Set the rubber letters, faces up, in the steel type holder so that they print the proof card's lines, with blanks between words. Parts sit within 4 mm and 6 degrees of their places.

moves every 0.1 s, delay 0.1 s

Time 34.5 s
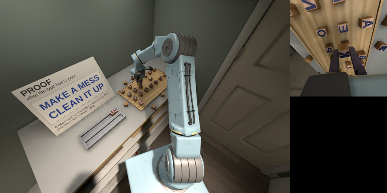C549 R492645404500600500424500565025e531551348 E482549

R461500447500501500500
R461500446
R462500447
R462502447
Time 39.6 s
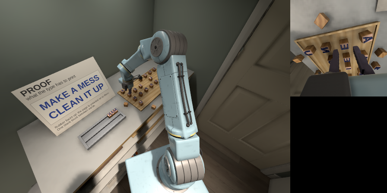C549 R477649389500600500425500567034e522548344 E482549

hold
hold
R500500500
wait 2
R500506500500499500500
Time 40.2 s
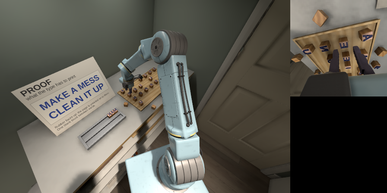C549 R477649389500600500425500566034e522548344 E482549

R501512500
R501516500500499500500
R500516500
R499513501
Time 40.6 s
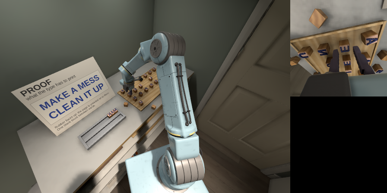C549 R477655390500600500424500565034e521551347 E482549

R498508501
R499503501
hold
R500500500500500500466
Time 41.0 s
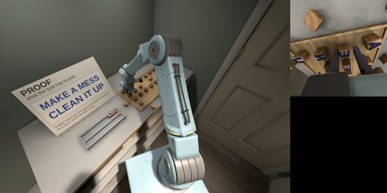C549 R477657390500600500424500565034e520553348 E482549

R500500500
hold
hold
hold
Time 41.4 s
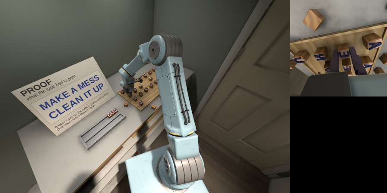C549 R477657390500600500424500565025e520553348 E482549

hold
R500491500
R499482500
R498478497
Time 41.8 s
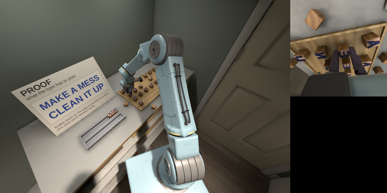C549 R476653390500600500424500565025e521551346 E482549

R496480493
R490483483
R482487472
R475492462
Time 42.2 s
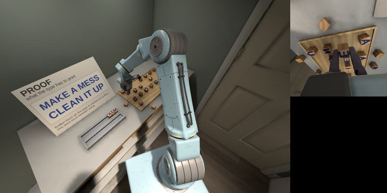C549 R472646382500600500424500565025e520545340 E482549

R472496456
R471499454500501500500
R471501453
R471502453
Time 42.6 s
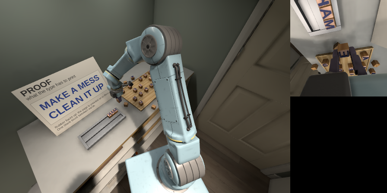C549 R460645363500600500425500566025e512541331 E482549

R471503453
R474503460
R478503466500501500500
R485502475
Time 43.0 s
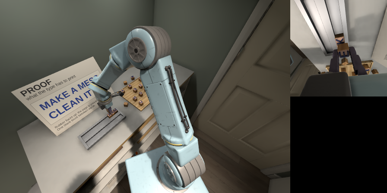C549 R449647346500600500425500566025e505540326 E482549

R491501486
R496500494
hold
R500500500
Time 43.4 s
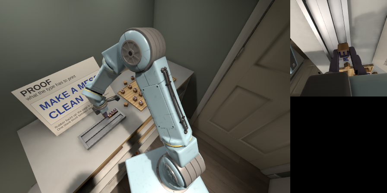C549 R446647341500600500426500567025e501539323 E482549

hold
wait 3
R500504500
R500509500
R500513500
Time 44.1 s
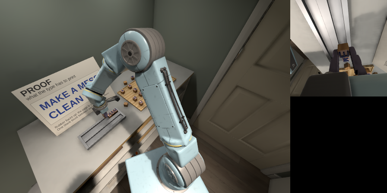C549 R446648341500600500426500567025e501540324 E482549

R500514499
R500514499
R501512500
R502509502
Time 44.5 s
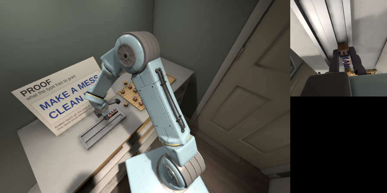C549 R446654340500600500426500567025e498543326 E482549

R502507503
R501506502
R500504501
R500502500
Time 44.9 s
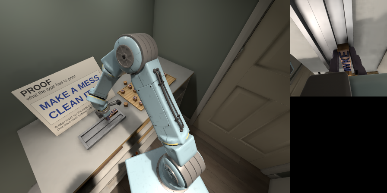C549 R446657341500600500425500567025e497544327 E482549

hold
hold
R500501500500500500510
R500501500500500500509
hold
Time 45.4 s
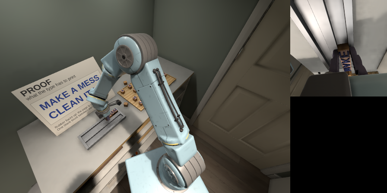C549 R446657341500600500425500567029e497544327 E482549

hold
R500499500
R501496500
R501491499
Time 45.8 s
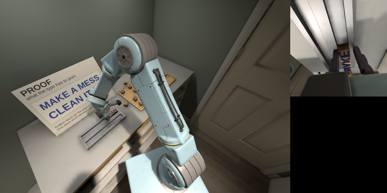C549 R446657341500600500425500567034e497544327 E482549

R500485499
R501484501500499500500
R504486504500498500500
R508490510500495500500
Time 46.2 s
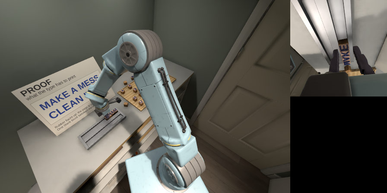C549 R447651341500600501425499566034e500541325 E482549

R515493517499491499500
R523496525499487500500
R530498533500483500500
R533501537500481500500
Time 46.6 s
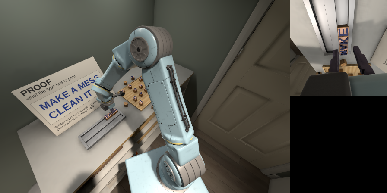C549 R457648352500600500414500550034e510540330 E482549

R533503537500480500500
R531504534500481500500
R527504529500483500500
R521503523500487500500
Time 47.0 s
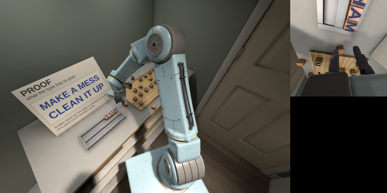C549 R469650365500600500404500527034e518542336 E482549

R514501515500493500500
R507501508
R503501503500499500500
hold
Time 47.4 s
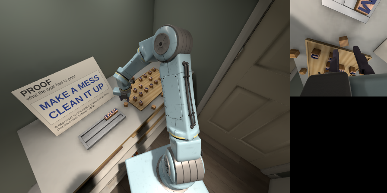C549 R474650371500600500401500517034e524544339 E482549

hold
hold
hold
R499507500
R499514499
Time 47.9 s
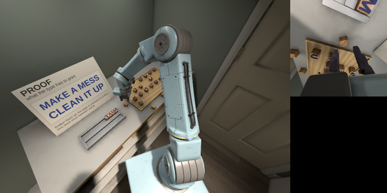C549 R474651371500600500401500517034e523544340 E482549

R499518499500499500500
R500516499
R499512500
R498508500
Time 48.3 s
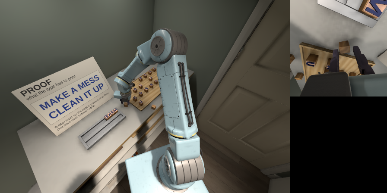C549 R474658371500600500401500516034e521548343 E482549

hold
R500501501
R500500501500500500466
hold
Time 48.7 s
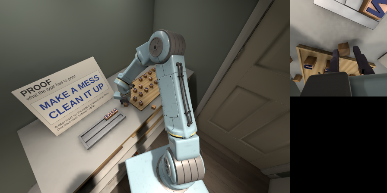C549 R473659371500600500401500516034e520548344 E482549

hold
hold
hold
hold
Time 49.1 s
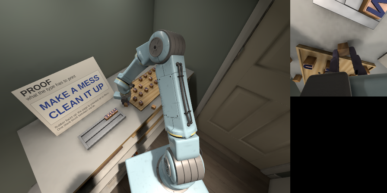C549 R473659371500600500401500516025e520548344 E482549

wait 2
R500488500
R499477499
R497473497500502501500
R494477494500503500500
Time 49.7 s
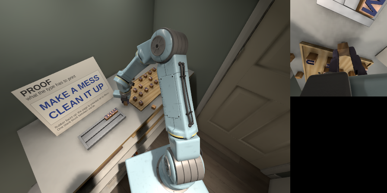C549 R473653371500600500401500516025e523544340 E482549

R487482485500507500500
R478487476500512500500
R470493467500515499500
R464497460499518499500
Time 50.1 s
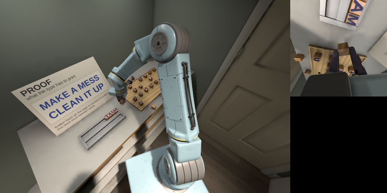C549 R466645363500600500405500530025e517540332 E482549

R462500458500519500500
R464502460500519500500
R468503464500518500500
R472504469500516500500
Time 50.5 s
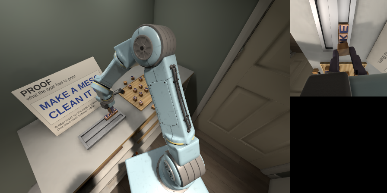C549 R451646347500600500415500553025e507539327 E482549

R481502479500510500500
R488501487500505500500
R495500494
hold
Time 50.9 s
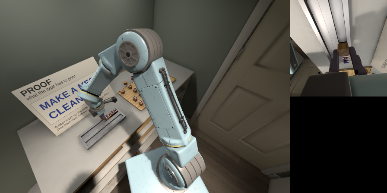C549 R442647337500600500425500566025e499540322 E482549

hold
hold
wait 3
R500504500500501500500
R500508501
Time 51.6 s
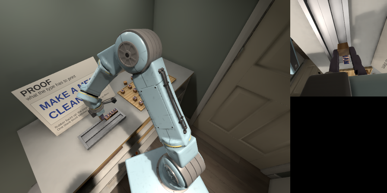C549 R442647336500600500425500567025e499540322 E482549

R500512501
R500514500
R500514500
R500512500
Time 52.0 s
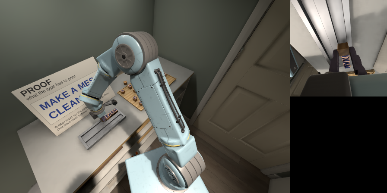C549 R442653337500600500426500567025e496543324 E482549

R501509501
R502508502
R502507502
R501504501
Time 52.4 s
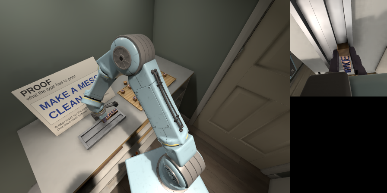C549 R443656337500600500425500567025e495544326 E482549

hold
hold
R500501500500500500510
R500501500500500500509
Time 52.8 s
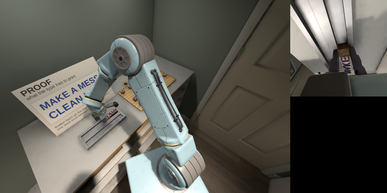C549 R443657337500600500426500567028e495545326 E482549

hold
hold
hold
R500497500
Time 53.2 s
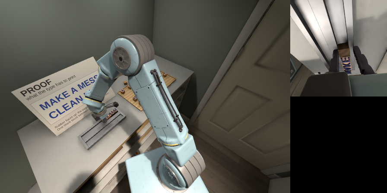C549 R443657337500600500426500567034e494545326 E482549

R501493500
R501488500
R500485500
R501486503
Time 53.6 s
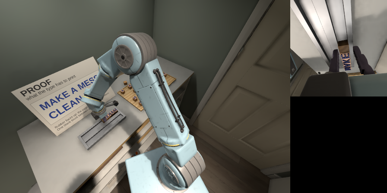C549 R443652337500600500425500567034e497542324 E482549

R505489509
R510493521
R515495534
R520497547
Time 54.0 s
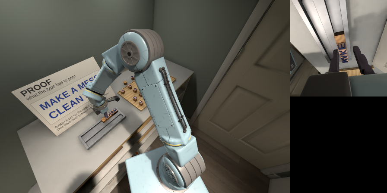C549 R446649344500600500425500567034e501541325 E482549

R524499553
R526500556
R527500558
R527501559
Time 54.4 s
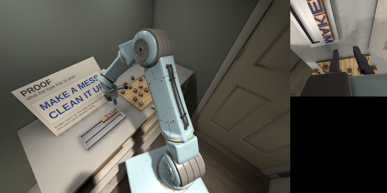C549 R458648371500600500425500567034e511545337 E482549

R526501558
R526502557
R526503557
R523503551
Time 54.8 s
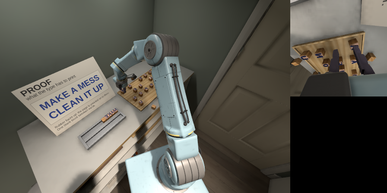C549 R470649396500600500425500567034e518554348 E482549

R518502541
R513501529
R509501518
R504500509
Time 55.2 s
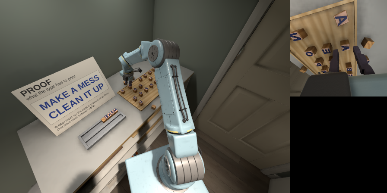C549 R476649410500600500425500567034e521560354 E482549

hold
hold
hold
hold
R499506499
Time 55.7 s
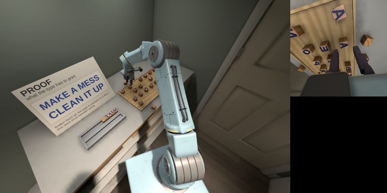C549 R476649410500600500426500567034e521560354 E482549

R499512499500499500500
R500515500
R500515500
R499513500
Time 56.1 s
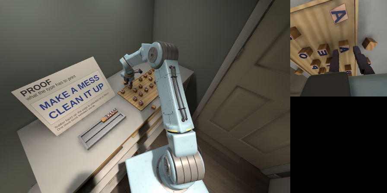C549 R476655410500600500425500566034e520563356 E482549

R498508501
hold
hold
R500500500500500500466
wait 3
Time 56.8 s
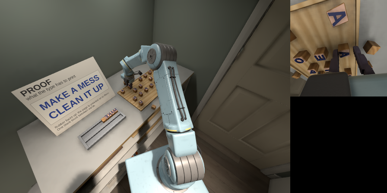C549 R475657411500600500425500566034e519564357 E482549

hold
hold
hold
hold
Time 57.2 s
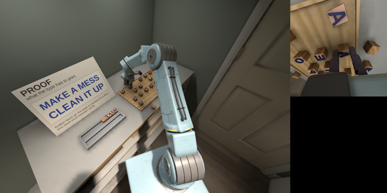C549 R475657411500600500425500566025e519564357 E482549

hold
hold
R500492500
R500483500
R498478497
